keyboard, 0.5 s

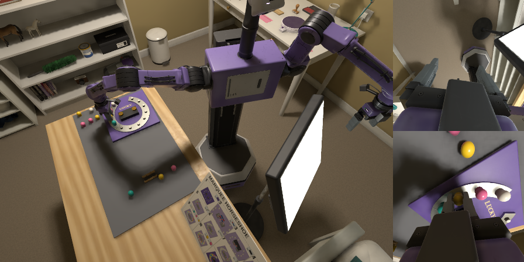R -534 1006 797, 0 100 0, -15 0 99, 24. L 657 754 531, 0 100 0, -98 0 -19, 94. Base. Camera 1060, -2 83 56, 100 3 0

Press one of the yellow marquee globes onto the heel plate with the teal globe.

R> f10 x23
